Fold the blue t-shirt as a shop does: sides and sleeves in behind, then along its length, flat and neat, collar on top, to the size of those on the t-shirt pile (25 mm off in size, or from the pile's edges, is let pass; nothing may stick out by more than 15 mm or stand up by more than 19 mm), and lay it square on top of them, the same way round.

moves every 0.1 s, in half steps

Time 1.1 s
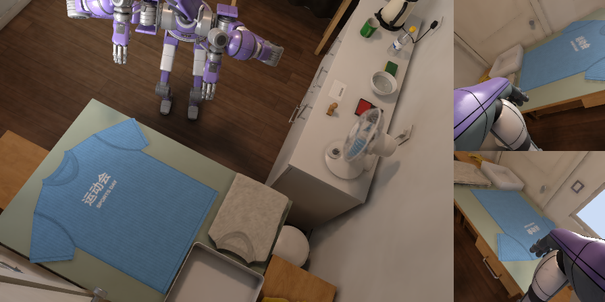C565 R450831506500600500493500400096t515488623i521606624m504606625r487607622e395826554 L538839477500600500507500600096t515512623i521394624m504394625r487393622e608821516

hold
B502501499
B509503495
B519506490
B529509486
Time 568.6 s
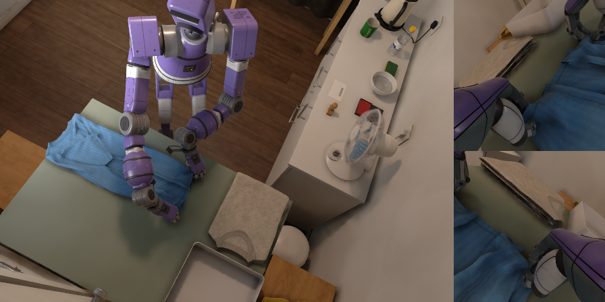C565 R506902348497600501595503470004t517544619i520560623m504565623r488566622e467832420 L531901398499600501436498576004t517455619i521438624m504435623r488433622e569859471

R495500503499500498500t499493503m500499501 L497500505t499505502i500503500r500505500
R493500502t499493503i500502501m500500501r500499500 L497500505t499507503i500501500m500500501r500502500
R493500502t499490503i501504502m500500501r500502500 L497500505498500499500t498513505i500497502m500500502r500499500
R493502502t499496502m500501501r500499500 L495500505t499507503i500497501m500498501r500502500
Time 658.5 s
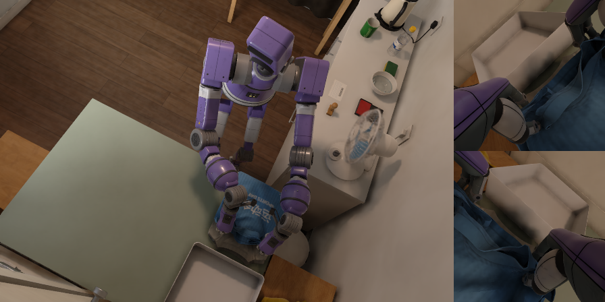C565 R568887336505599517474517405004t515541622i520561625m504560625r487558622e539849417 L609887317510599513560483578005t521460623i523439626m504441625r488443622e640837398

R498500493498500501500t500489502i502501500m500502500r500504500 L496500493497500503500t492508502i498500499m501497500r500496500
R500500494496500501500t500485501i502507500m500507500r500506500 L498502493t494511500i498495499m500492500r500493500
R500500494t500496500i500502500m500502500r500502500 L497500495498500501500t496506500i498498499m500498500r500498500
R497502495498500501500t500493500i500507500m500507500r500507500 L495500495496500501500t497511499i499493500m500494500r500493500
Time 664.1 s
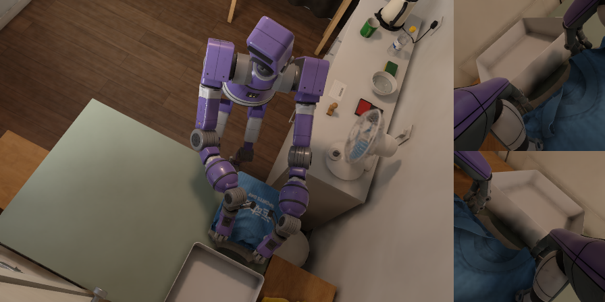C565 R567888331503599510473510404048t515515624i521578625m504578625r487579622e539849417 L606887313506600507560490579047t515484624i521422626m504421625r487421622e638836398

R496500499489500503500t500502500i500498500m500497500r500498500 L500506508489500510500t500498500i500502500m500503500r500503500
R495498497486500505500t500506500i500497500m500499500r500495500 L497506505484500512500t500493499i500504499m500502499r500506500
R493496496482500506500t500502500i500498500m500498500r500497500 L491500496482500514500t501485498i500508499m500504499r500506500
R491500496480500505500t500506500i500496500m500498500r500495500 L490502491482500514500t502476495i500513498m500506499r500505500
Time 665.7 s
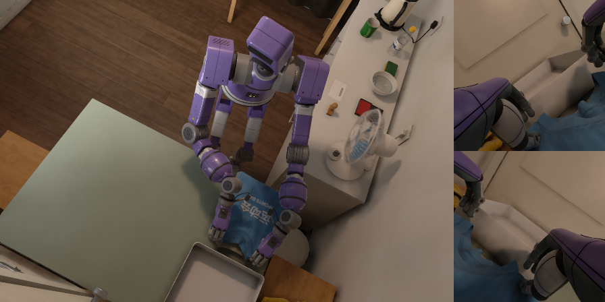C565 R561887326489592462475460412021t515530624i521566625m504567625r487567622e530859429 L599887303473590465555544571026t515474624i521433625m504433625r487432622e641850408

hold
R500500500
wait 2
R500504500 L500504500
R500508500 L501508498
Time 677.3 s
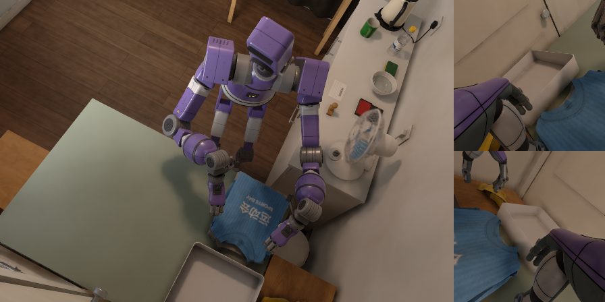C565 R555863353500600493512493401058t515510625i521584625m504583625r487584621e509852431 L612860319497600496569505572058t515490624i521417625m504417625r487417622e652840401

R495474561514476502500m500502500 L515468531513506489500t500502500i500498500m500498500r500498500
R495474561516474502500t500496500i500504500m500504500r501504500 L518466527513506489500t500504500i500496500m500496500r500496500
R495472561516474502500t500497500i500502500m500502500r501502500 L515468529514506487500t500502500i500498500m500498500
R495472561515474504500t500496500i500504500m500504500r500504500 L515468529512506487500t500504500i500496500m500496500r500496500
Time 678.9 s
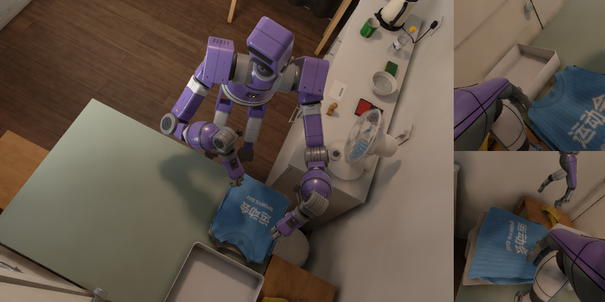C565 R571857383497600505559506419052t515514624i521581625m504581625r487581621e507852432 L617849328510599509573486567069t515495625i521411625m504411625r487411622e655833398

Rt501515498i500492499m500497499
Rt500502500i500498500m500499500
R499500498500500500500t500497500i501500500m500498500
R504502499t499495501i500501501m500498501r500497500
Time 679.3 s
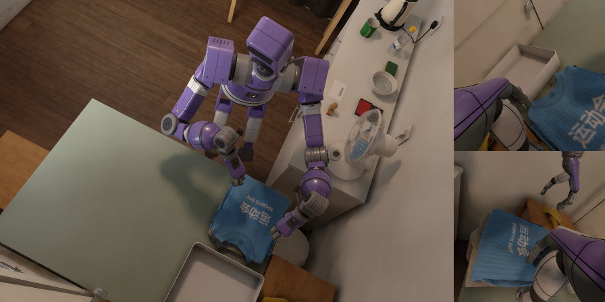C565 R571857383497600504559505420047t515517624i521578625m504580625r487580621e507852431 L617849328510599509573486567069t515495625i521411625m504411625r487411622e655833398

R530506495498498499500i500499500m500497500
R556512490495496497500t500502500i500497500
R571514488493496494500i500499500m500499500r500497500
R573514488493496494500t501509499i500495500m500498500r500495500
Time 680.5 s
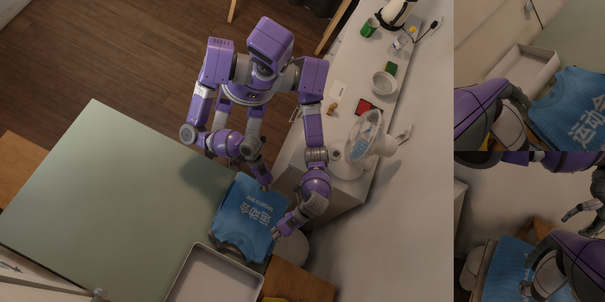C565 R602863378504600495565493424024t515529624i521566625m504570625r487570621e527857426 L617849328510599509573486567069t515495625i521411625m504411625r487411622e655833398

R500500500t500495501i500504501
Rt515504501i500511501m500504502r500501500
Rt540524492i502531498m500523504r499513502
Rt550544477i504559484m500555497r497540499
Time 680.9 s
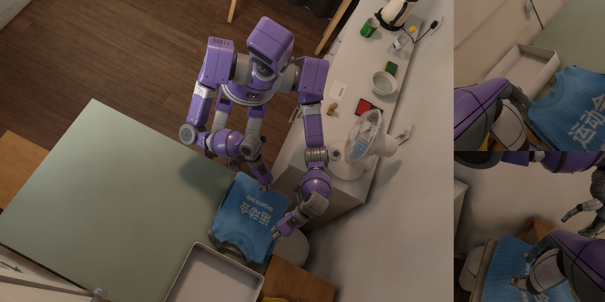C565 R602863378504600495565493424033t542537622i522588626m504583629r487577623e527857426 L617849328510599509573486567069t515495625i521411625m504411625r487411622e655833398

Rt536558461i505559475m500570482r497555490
Rt503560455m501557476r496559474
Rt490539469i502517487m501526484
Rt486519486i501509492m501510491
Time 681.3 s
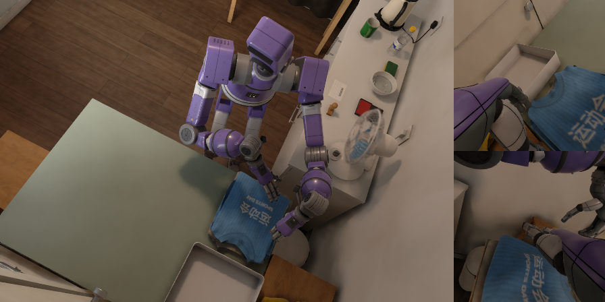C565 R602863378504600495565493424027t561601575i527639601m504648608r482642600e527857426 L617849328510599509573486567069t515495625i521411625m504411625r487411622e655833398

Rt491504500m500506494r500506495
R502504499499500498500t496502499
R512528495494496492500t498501500
R521554491487490486500m500502498
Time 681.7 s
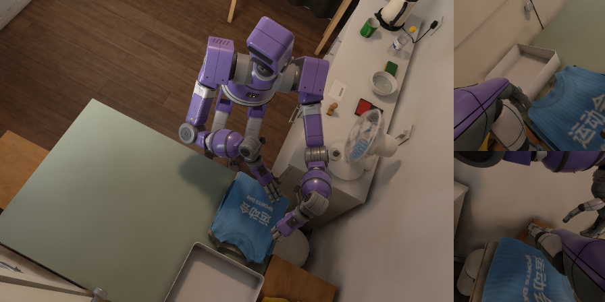C565 R604867378508599492566489426029t556604574i527643597m504654602r483645598e527858428 L617849328510599509573486567069t515495625i521411625m504411625r487411622e655833398

R526568488484486483500m500502498
R528568489482486483500
R528566489482488483500t501500500
R530568489482488481500m500499500
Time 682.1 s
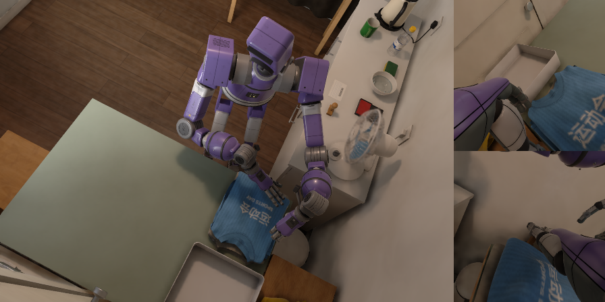C565 R610881375521596482570472435030t557604574i527643597m504655600r483645598e524864438 L617849328510599509573486567069t515495625i521411625m504411625r487411622e655833398

R528568487484488481500m500499501
R524566488484488483500m500498501
R517550492488492489500t499500500m500499501
R507536498
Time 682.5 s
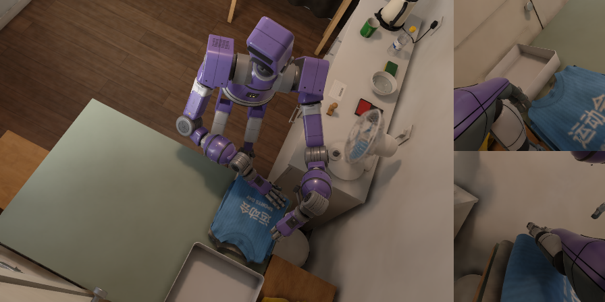C565 R615893372532591475571459443029t556604574i527643597m504653602r483645598e523866443 L617849328510599509573486567069t515495625i521411625m504411625r487411622e655833398

R504524499
R502522501
R502524499
R501524498
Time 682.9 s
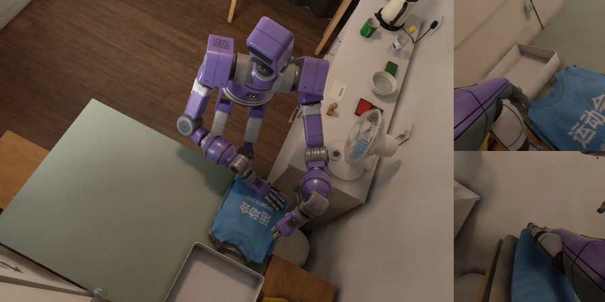C565 R616898372532591475571459443029t556604574i527643597m504653602r483645598e524867444 L617849328510599509573486567069t515495625i521411625m504411625r487411622e655833398

R500524500
R500522500
R502514501
R500506500
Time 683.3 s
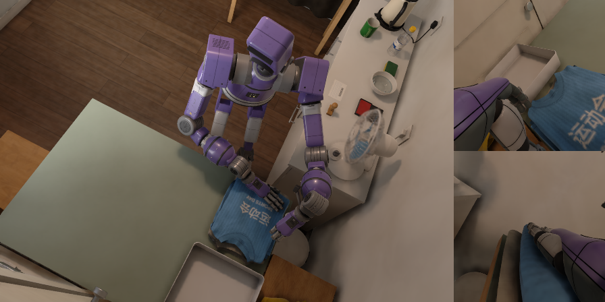C565 R616901372532591475571459443029t556604574i527643597m504653602r483645598e525867444 L617849328510599509573486567069t515495625i521411625m504411625r487411622e655833398

hold
hold
R500500500
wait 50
R500504500
R500508500
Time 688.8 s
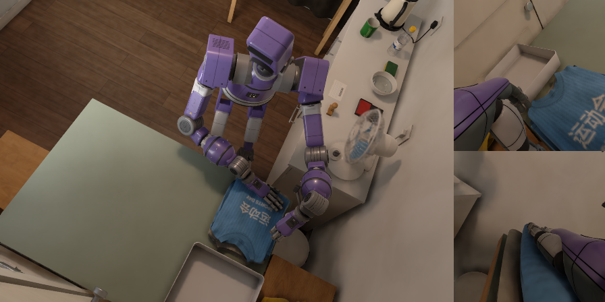C565 R616902372532591475571459443029t556604574i527643597m504653602r483645598e525867444 L617849328510599509573486567069t515495625i521411625m504411625r487411622e655833398

R500510500
R500510500
hold
hold
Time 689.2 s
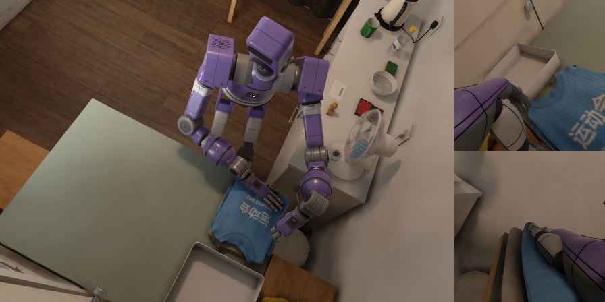C565 R616903372532591474571459443030t556604574i527644597m504653602r483645597e525867444 L617849328510599509573486567069t515495625i521411625m504411625r487411622e655833398

Rr499499499
hold
hold
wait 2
Ri500499500r500500501
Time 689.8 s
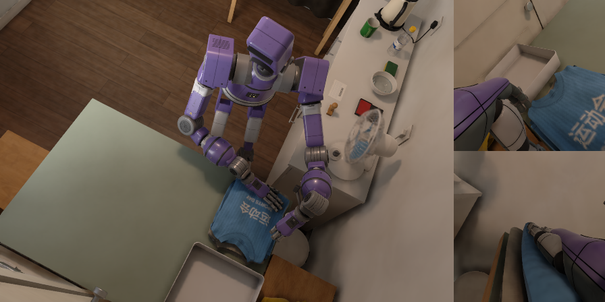C565 R616903372532591475571459443030t556604574i527644597m504653602r482645596e525867444 L617849328510599509573486567069t515495625i521411625m504411625r487411622e655833398

Rr500500502
Rm500500501r500499502
hold
Ri499500500r501498502
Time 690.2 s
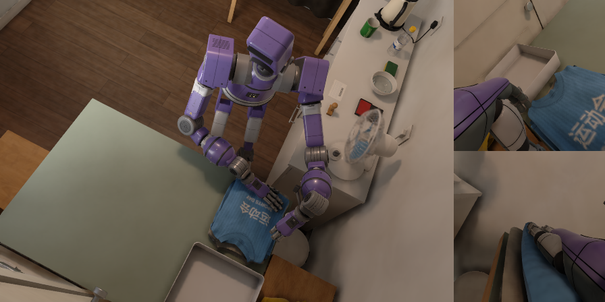C565 R616903372532591474571459443030t556604574i527643597m505654601r482645597e525867444 L617849328510599509573486567069t515495625i521411625m504411625r487411622e655833398

hold
hold
R500504500
R500506500i501500500r500500501
R500508500m499499500
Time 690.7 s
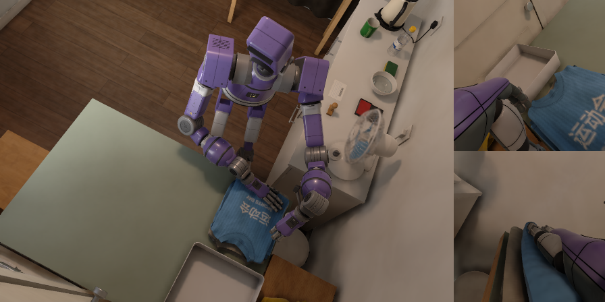C565 R616904372532591474571459443030t556604574i527643596m505654602r483645597e525867444 L617849328510599509573486567069t515495625i521411625m504411625r487411622e655833398

R500508500m499499499
R500508500i500500501r500500499
hold
R500504500m500499501
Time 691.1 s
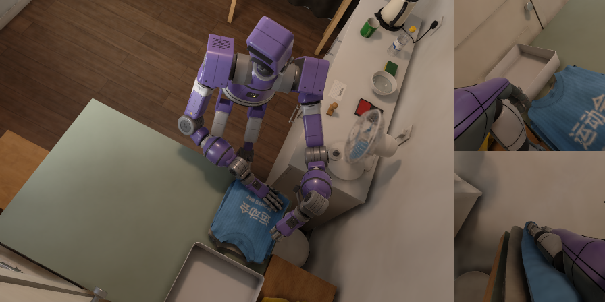C565 R616904372533591474571458443030t556604574i527644596m504654600r483645598e525867445 L617849328510599509573486567069t515495625i521411625m504411625r487411622e655833398

hold
Rm500499502
hold
R500506500m501498503r499501498
R500508500i500499502r499501497
R500510500r499501496
Rr499502495
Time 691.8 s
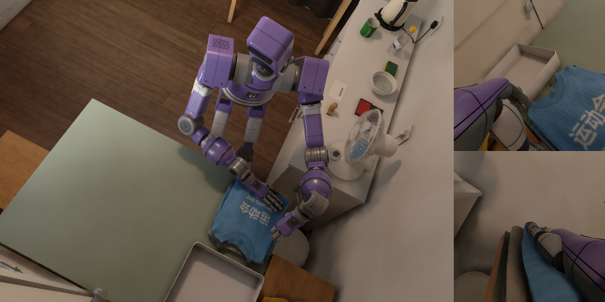C565 R616905372533591474571458443030t556604574i527644597m504653601r482646596e525867445 L617849328510599509573486567069t515495625i521411625m504411625r487411622e655833398

R498506499i500499501r499502494
Ri500499500m500498503r499500498
hold
Ri499498501r500498504
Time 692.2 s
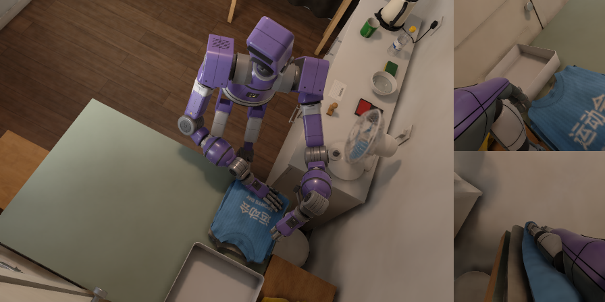C565 R616905372533591474571458443030t556604574i527644596m505654601r481647592e525867445 L617849328510599509573486567069t515495625i521411625m504411625r487411622e655833398

Rt500500501r501498505
Rr501497505
R498496499503500503500i500499502m500497503r501497505
R496480501503500505500
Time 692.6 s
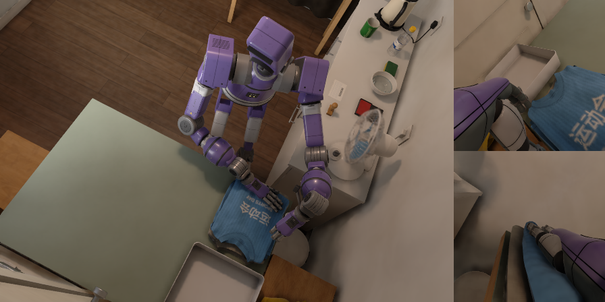C565 R616905372533591475571459443029t556604575i526643596m505653602r482646596e525867444 L617849328510599509573486567069t515495625i521411625m504411625r487411622e655833398

R495468503503500505500
R495462503505500505500t501500500r501498502
R493450504507502506500i501501499m500501500r501500500e491490485
R483432508512508511500m500502498r500501499e492488481
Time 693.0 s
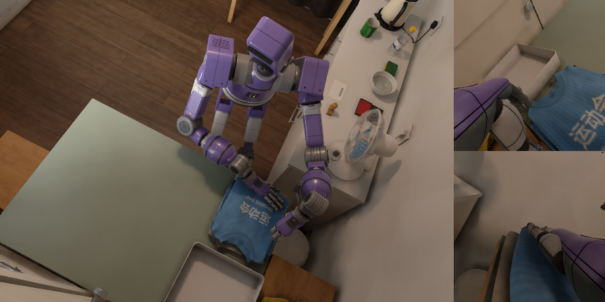C565 R614897373529593477572463442029t557603575i526642598m505652604r483644599e524866443 L617849328510599509573486567069t515495625i521411625m504411625r487411622e655833398

R475418510515512514500
R473418509514514516500t499501500m500502497
R475418510514512516500m500503497
R474418512514512516500
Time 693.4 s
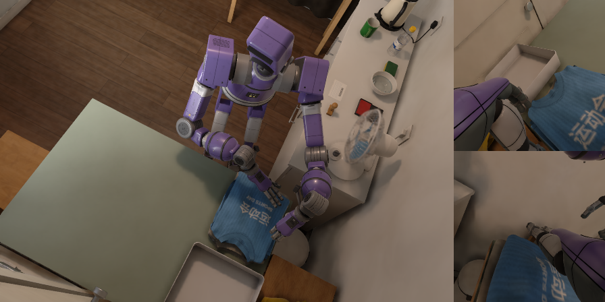C565 R608880376517597485570477432029t556604575i527643597m505652604r483645597e524863437 L617849328510599509573486567069t515495625i521411625m504411625r487411622e655833398

R474418512516512517500t498501500
R475418510516514517500t501500500m500501498
R480434507513510512500t501500500m500500499
R488468505507504506500m500499500
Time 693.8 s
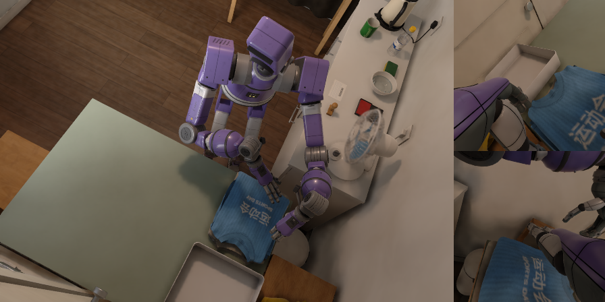C565 R603864378506600494565491424030t556604574i527643597m505654601r483645598e527857427 L617849328510599509573486567069t515495625i521411625m504411625r487411622e655833398

R498492501t501500500
R500500500
hold
R497518503497496497500
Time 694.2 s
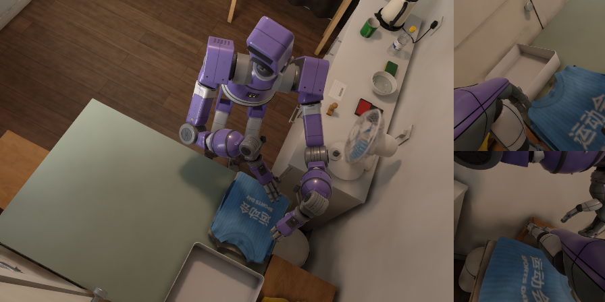C565 R602863378505600495565493424030t557603574i527643597m505653602r483645598e527857427 L617849328510599509573486567069t515495625i521411625m504411625r487411622e655833398

R493548513490488489500t498501500
R487572519486484484500
R484578523482482481500
R486578521482482481500t501500500
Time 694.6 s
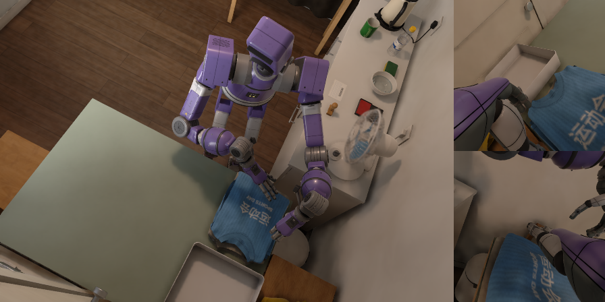C565 R601875381516598487571479432029t556604574i527643597m505653602r483645598e517863440 L617849328510599509573486567069t515495625i521411625m504411625r487411622e655833398

R486580521484480481500
R486580521485480479500
R487578519483482479500t499500500
R488570515486486484500t498501500
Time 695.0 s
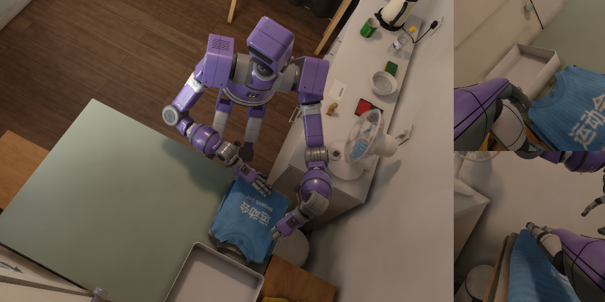C565 R598892385532592479575462446030t558603574i527643597m505653602r483645597e506863453 L617849328510599509573486567069t515495625i521411625m504411625r487411622e655833398

R494552507
R500538500t499500500
R502534501
R502530501
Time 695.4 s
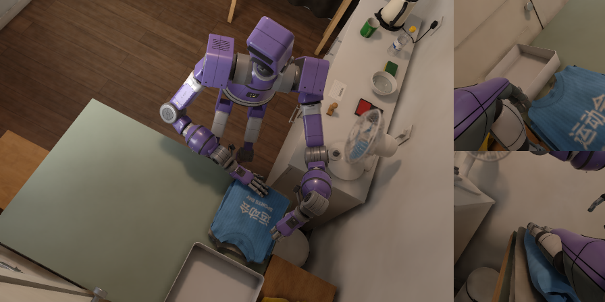C565 R598902386535591477576458450029t556604574i527643597m505653602r483645597e504863455 L617849328510599509573486567069t515495625i521411625m504411625r487411622e655833398

R500520500
R500516500
R500514500t499501500
R500512500
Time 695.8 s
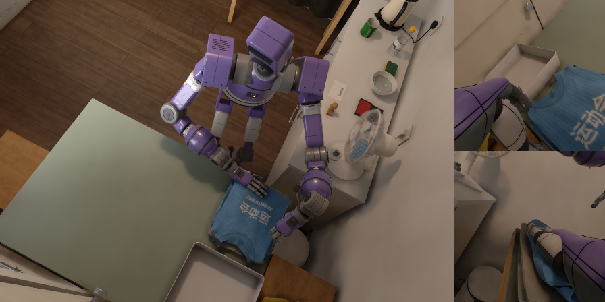C565 R598905386535591477575458450030t556603574i527643597m505653601r483646597e505863455 L617849328510599509573486567069t515495625i521411625m504411625r487411622e655833398

hold
hold
Rt501500500r500498502
Rm500500501
hold
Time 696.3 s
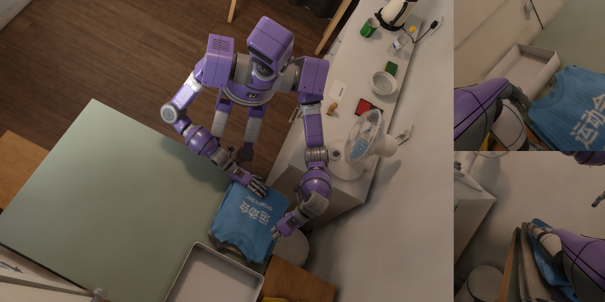C565 R598906386536590476575457450030t557604574i527643597m505654601r483645597e505863455 L617849328510599509573486567069t515495625i521411625m504411625r487411622e655833398

hold
Rt499500500m499499502r499498502
hold
hold
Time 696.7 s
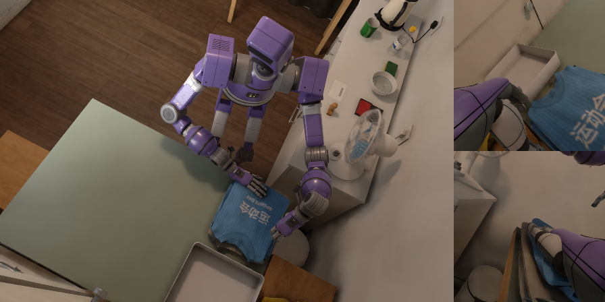C565 R598906386536590477575457450029t555604574i527643597m504654602r482645597e505863455 L617849328510599509573486567069t515495625i521411625m504411625r487411622e655833398

Rm500501499r500498502
hold
Rm500501498
Rr500498502
Rm501501499
Rm501501498
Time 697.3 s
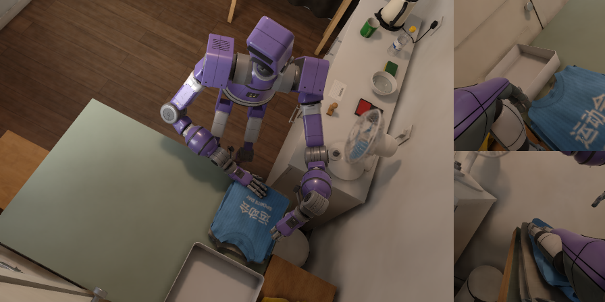C565 R598906386536590476575457450029t555604574i527643597m504653602r482644597e505863455 L617849328510599509573486567069t515495625i521411625m504411625r487411622e655833398

Rm501501497r500499502
R500504500m500500498
R500506500m500499500
R502506501m500499502r501498503
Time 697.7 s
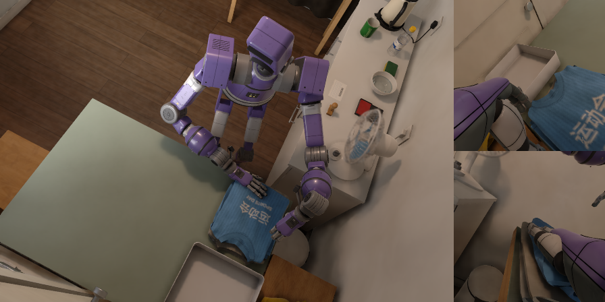C565 R598906386536590476575457450030t555604574i527643597m505654599r482645597e505863455 L617849328510599509573486567069t515495625i521411625m504411625r487411622e655833398

R502506501m500498503
Rm500499503
R500504500r500499501
Ri499500500m500498502
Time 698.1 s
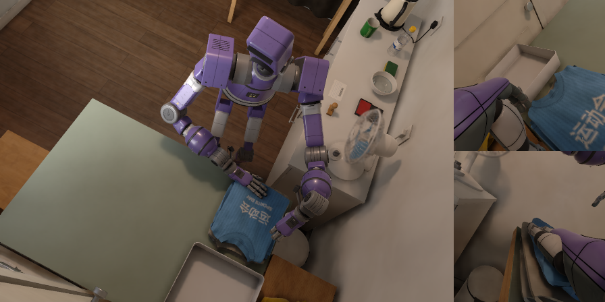C565 R598907386536590476575457450030t555604574i527644597m505655601r482646597e505863455 L617849328510599509573486567069t515495625i521411625m504411625r487411622e655833398

Rr500499500
Rr500497502
Rm499498502r500497503
hold
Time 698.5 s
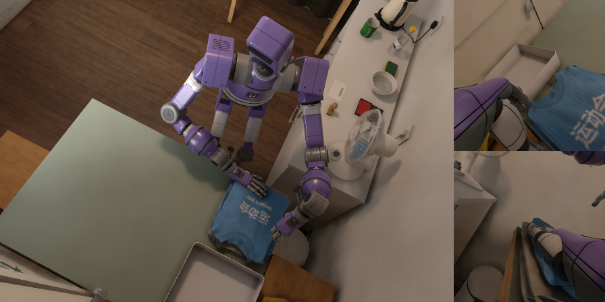C565 R598907386536590476575457450030t555604574i526644596m504654601r482645596e505863455 L617849328510599509573486567069t515495625i521411625m504411625r487411622e655833398

R500490500
R499472498i500499501r500497504
R499458498
R499450498r500500501
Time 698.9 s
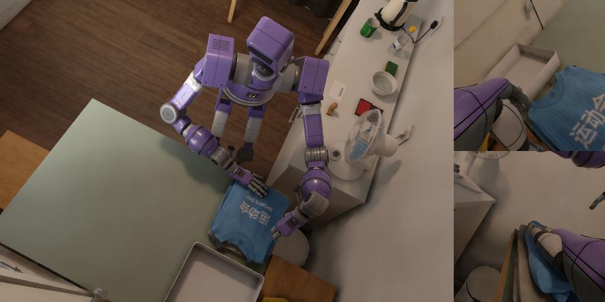C565 R598902386535591477575458450029t555604574i526643597m504652603r482643600e504863455 L617849328510599509573486567069t515495625i521411625m504411625r487411622e655833398

R491462487500504500500m501501499r500502498
R477480469500510500500i500501499
R469494459500514500500
R465496454500516500500r500499500
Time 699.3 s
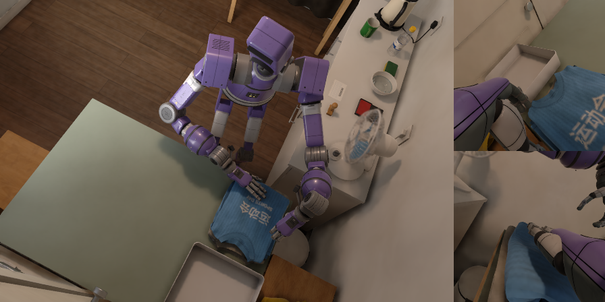C565 R594896382534591475573458446029t555604574i526643597m505653602r482643600e504862454 L617849328510599509573486567069t515495625i521411625m504411625r487411622e655833398

R466496456500516500500
R466498456500516500500r500499500
R476508467500512500500r500504495
R489522485500506500500
